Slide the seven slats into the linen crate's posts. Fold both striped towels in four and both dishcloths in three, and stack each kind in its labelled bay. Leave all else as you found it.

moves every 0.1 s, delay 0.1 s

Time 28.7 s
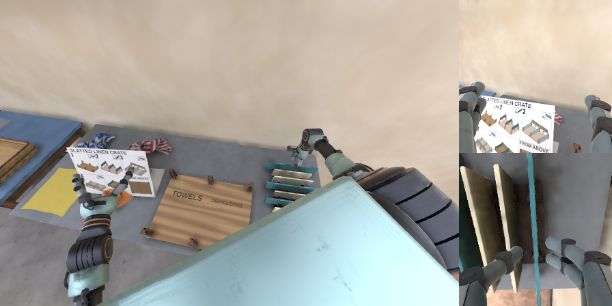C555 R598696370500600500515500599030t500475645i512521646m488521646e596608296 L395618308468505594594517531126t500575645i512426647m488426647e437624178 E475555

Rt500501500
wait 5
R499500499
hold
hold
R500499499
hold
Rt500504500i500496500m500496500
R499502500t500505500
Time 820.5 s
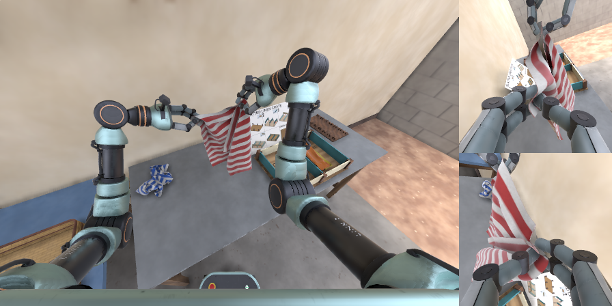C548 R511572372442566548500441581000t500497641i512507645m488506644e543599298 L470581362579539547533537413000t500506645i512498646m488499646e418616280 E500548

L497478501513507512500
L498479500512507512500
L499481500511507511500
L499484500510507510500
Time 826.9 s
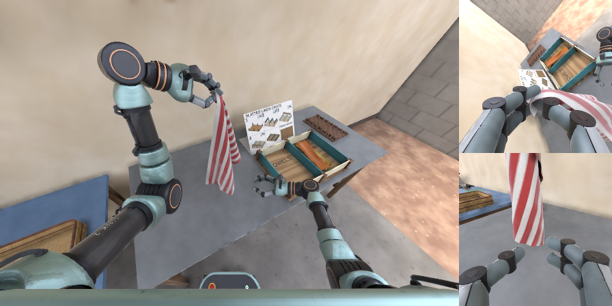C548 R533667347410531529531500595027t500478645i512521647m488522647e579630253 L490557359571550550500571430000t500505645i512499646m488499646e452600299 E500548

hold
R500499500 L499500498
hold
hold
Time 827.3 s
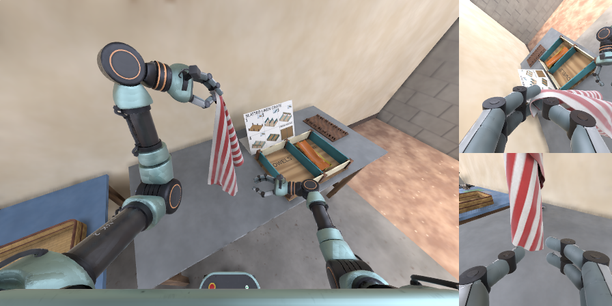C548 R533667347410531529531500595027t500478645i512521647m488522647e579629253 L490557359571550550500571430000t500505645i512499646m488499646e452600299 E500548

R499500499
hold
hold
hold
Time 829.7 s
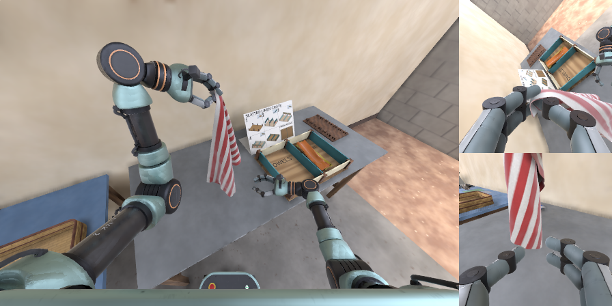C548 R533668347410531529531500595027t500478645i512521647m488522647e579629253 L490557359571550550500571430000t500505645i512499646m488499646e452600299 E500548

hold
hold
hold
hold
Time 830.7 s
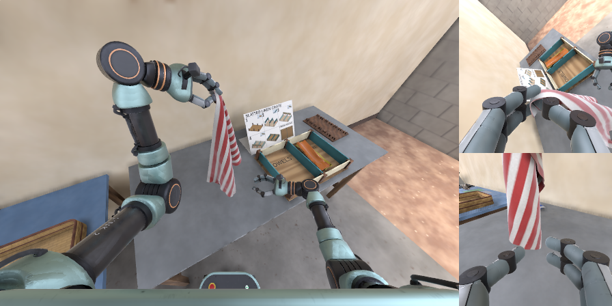C548 R533668347410531529531500595027t500478645i512521647m488522647e579629253 L490557359571550550504568427000t500505645i512498646m488499646e452600299 E500548

L500500498481486486500
L500499499478484484500
L500499499477484484500
L500499499477484483500
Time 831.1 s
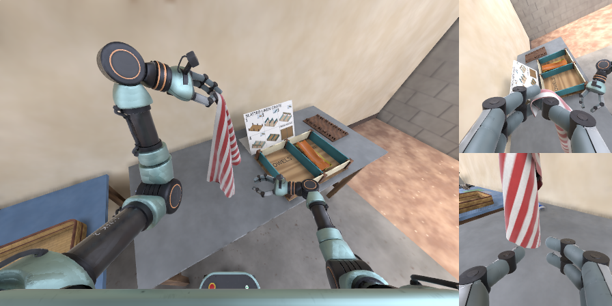C548 R533668347410531529531500595027t500478645i512521647m488522647e579629253 L490557359570550550534539414000t500505645i512498646m488500646e452600299 E500548

L499499498477484483500
L499499498476483483500
L499499498477483484500
L500499499477483484500
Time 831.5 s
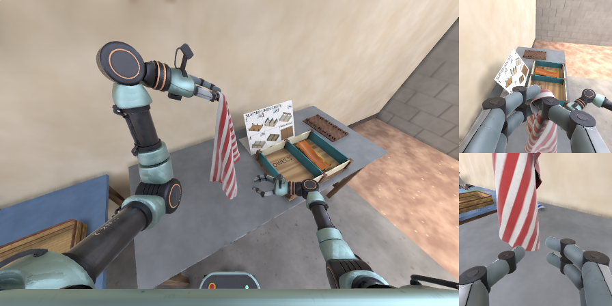C548 R533668347410531529531500595027t500478645i512521647m488522647e579629253 L490557359571550550558498419000t500505645i512498646m488500646e452600299 E500548

L500500499476483483500
L500499499476483483500
L499499498477484483500
L500499498477483483500
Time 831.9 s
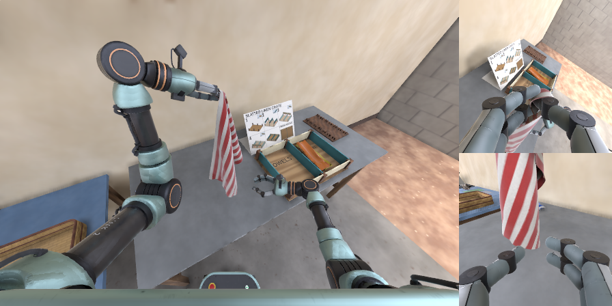C548 R533668347410531529531500595027t500478645i512521647m488522647e579629253 L490557359570550550570463439000t500505645i512498646m488501646e452600299 E500548

L500500498476483483500
L500499499476483483500
L499499499476483483500
L499499499477483483500
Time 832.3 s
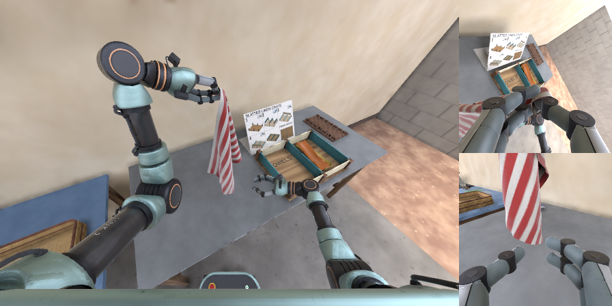C548 R533668347410531529531500595027t500478645i512521647m488522647e579629253 L490557359571550550566427480000t500504644i512498646m488501645e452600299 E500548

L500500498479485485500
L500500498483488488500
L500499499487491491500
L500499499491494494500
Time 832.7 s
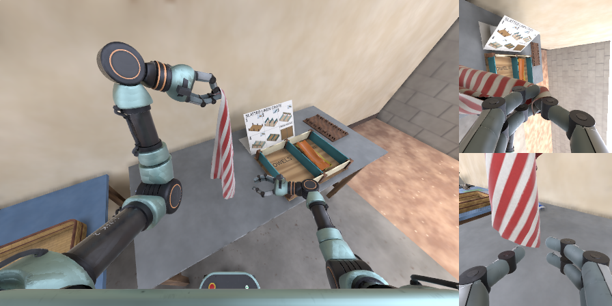C548 R533668347410531529531500595027t500478645i512521647m488522647e579629253 L490557359571550550550415515000t500504644i512498646m488501645e452600299 E500548

L499499499496497496500
hold
L499499498500499500500
L500499498
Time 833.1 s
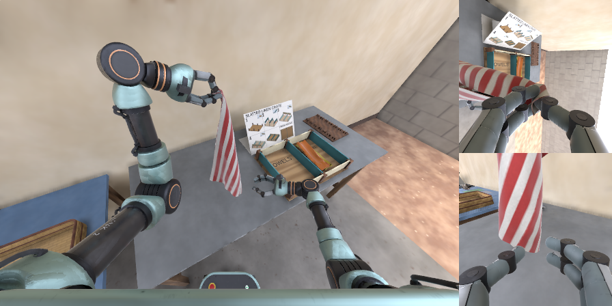C548 R533668347410531529531500595027t500478645i512521647m488522647e579629253 L490557359571550550546414521000t500504644i512498646m488501645e451600299 E500548

L500499498500500500500
hold
hold
hold
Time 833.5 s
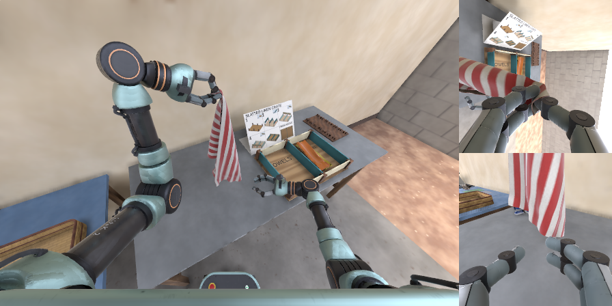C548 R533668347410531529531500595027t500478645i512521647m488522647e579629253 L490557359571550550546414521000t500504644i512498646m488501645e452600299 E500548

L500499499
hold
hold
hold
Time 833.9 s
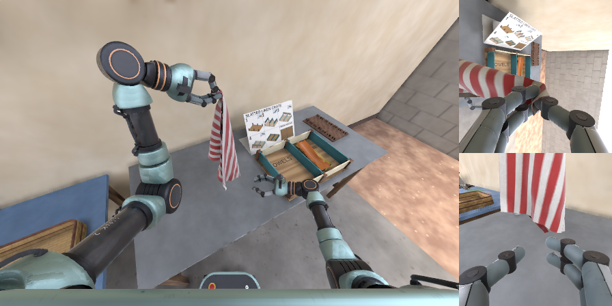C548 R533668347410531529531500595027t500478645i512521647m488522647e579629253 L490557359571550550546414521000t500504644i512498646m488501645e452600299 E500548

hold
hold
hold
hold
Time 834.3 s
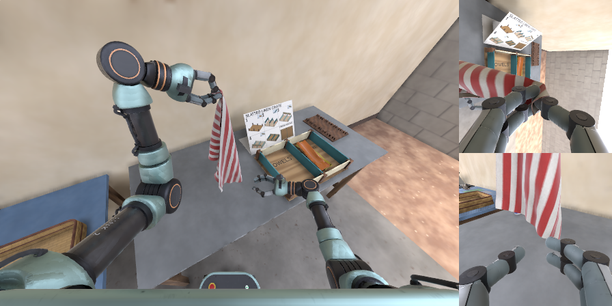C548 R533668347410531529531500595027t500478645i512521647m488522647e579629253 L490557359571550550546414521000t500504644i512498646m488501645e452600299 E500548

hold
hold
hold
hold
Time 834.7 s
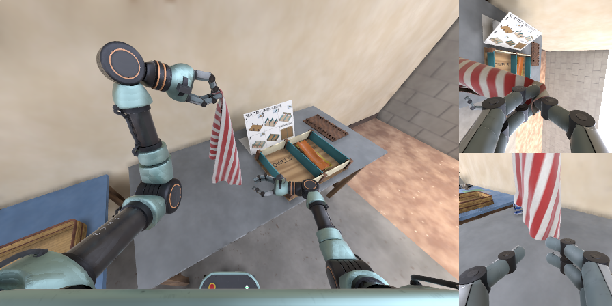C548 R533668347410531529531500595027t500478645i512521647m488522647e579629253 L490557359571550550546414521000t500504644i512498646m488501645e452600299 E500548

hold
hold
hold
hold
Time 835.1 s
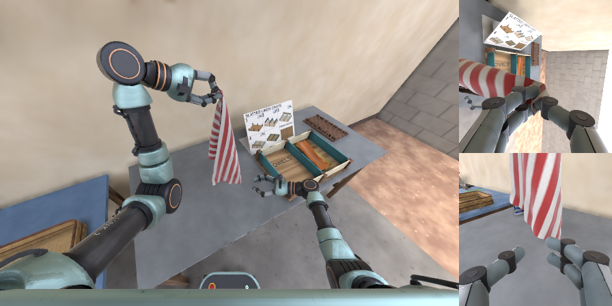C548 R533668347410531529531500595027t500478645i512521647m488522647e579629253 L490557359571550550546414521000t500504644i512498646m488501645e452600299 E500548

hold
hold
hold
hold
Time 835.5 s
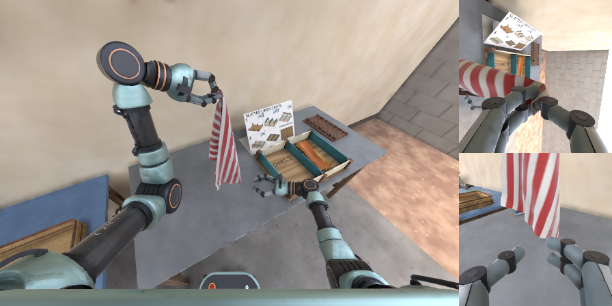C548 R533668347410531529531500595027t500478645i512521647m488522647e579629253 L490557359571550550546414521000t500504644i512498646m488501645e452600299 E500548

hold
hold
hold
hold
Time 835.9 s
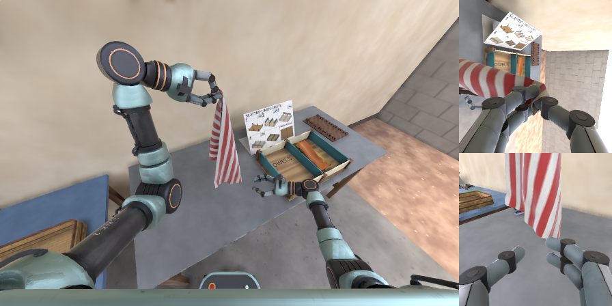C548 R533668347410531529531500595027t500478645i512521647m488522647e579629253 L490557359571550550546414521000t500504644i512498646m488501645e452600299 E500548

hold
hold
hold
hold
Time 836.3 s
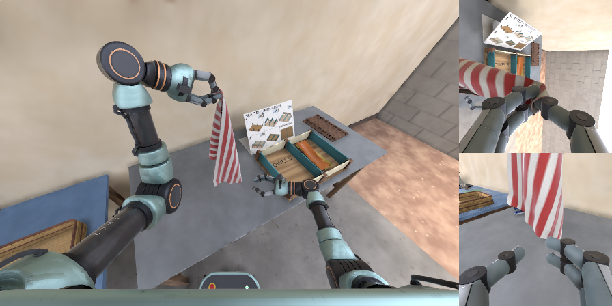C548 R533668347410531529531500595027t500478645i512521647m488522647e579629253 L490557359571550550546414521000t500504644i512498646m488501645e452600299 E500548

hold
hold
hold
hold
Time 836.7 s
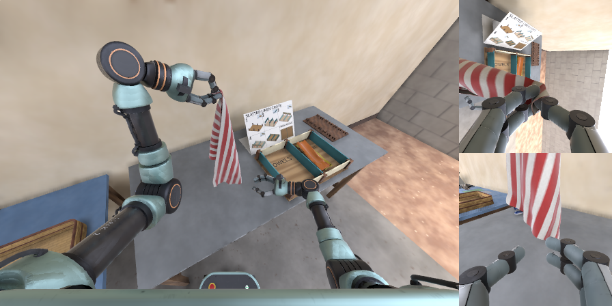C548 R533668347410531529531500595027t500478645i512521647m488522647e579629253 L490557359571550550546414521000t500504644i512498646m488501645e452600299 E500548

hold
hold
hold
hold
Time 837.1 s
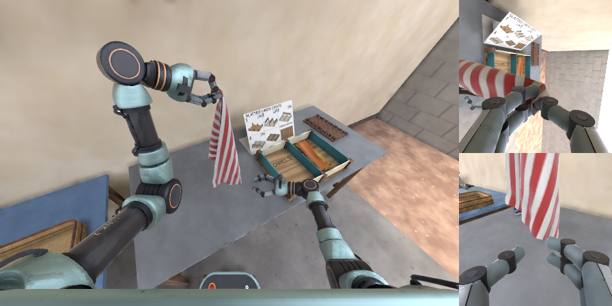C548 R533668347410531529531500595027t500478645i512521647m488522647e579629253 L490557359571550550546414521000t500504644i512498646m488501645e452600299 E500548

hold
hold
hold
hold
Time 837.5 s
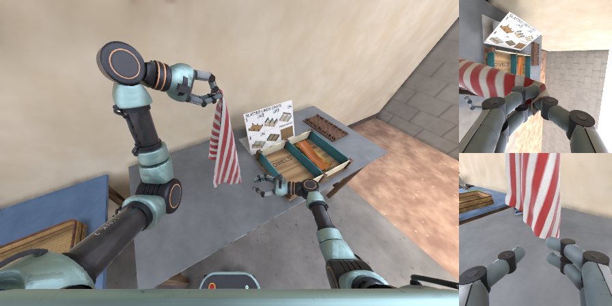C548 R533668347410531529531500595027t500478645i512521647m488522647e579629253 L490557359571550550546414521000t500504644i512498646m488501645e452600299 E500548

hold
hold
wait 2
L500499500501500501500
L500499503502501502500
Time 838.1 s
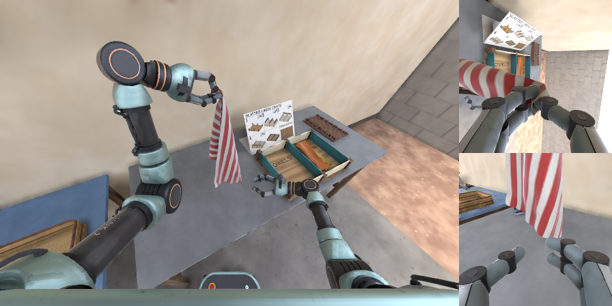C548 R533668347410531529531500595027t500478645i512521647m488522647e579629253 L490557359571550550546414521000t500504644i512498646m488501645e452600299 E500548

L500499506504502504500
L499499509505503506500
L499498511507504508500
L499497513508504509500
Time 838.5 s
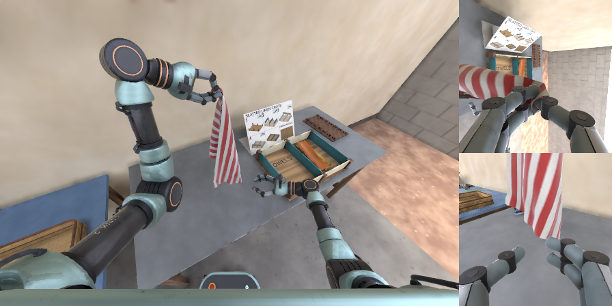C548 R533668347410531529531500595027t500478645i512521647m488522647e579629253 L490557362569552551551416516000t500504644i512498646m488501645e452599300 E500548

L499497513509504510500
L499498513509504510500
L499498513508505510500
L499498513508505510500
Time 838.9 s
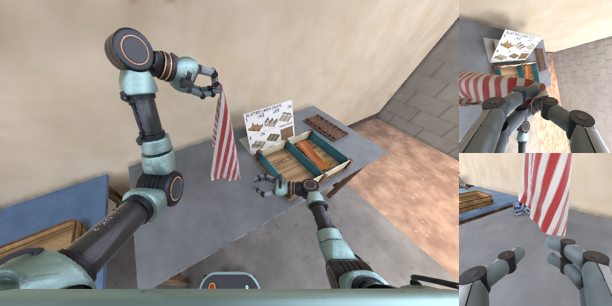C548 R533668347410531529531500595027t500478645i512521647m488522647e579629253 L489556368565555553563423502000t500504644i512498646m488501645e454595302 E500548

L499498513509504510500
L499499513509504510500
L498498513508505510500
L498498513507505511500
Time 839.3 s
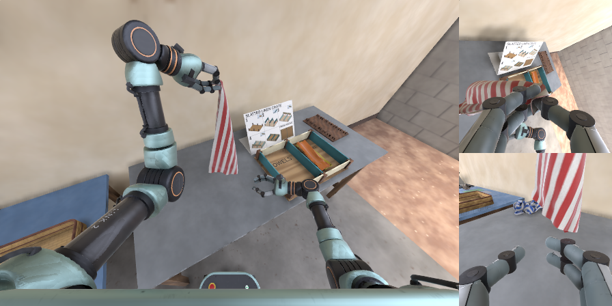C548 R533668347410531529531500595027t500478645i512521647m488522647e579629253 L489556374561558555574433489000t500504644i512498646m488501646e455591304 E500548

L498499513506505511500
L498499514506506511500
L498499514505506511500
L498498514505506512500
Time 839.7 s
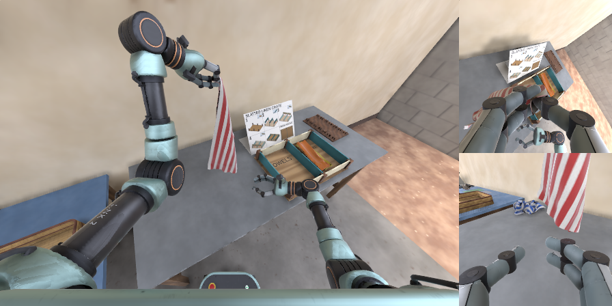C548 R533668347410531529531500595027t500478645i512521647m488522647e579629253 L488556381556562555582447477000t500504644i512499646m488500646e455587306 E500548

L498498514505505512500
L498499513505505512500
L498499512505506512500
L498498511505506511500
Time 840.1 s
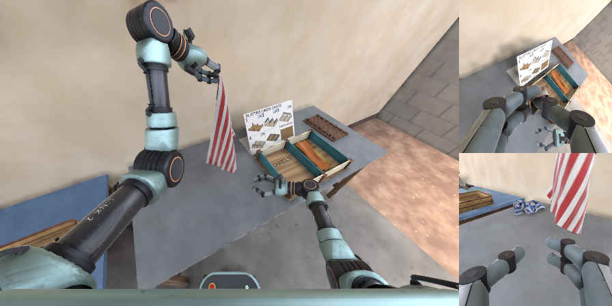C548 R533668347410531529531500595027t500478645i512521647m488522647e579629253 L487556387549567555587464467000t500504644i512499646m488500646e456580308 E500548

L498499510505506511500
L498499508505506512500
L498499507503506512500
L498498506501507511500
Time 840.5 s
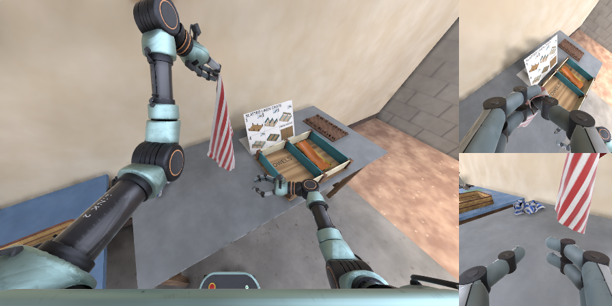C548 R533668347410531529531500595027t500478645i512521647m488522647e579629253 L487556392542571556588481457000t500504644i512499646m488500646e457575310 E500548

L498498505500508511500
L498499505500509511500
L498498505500509511500
L499498504500508511500
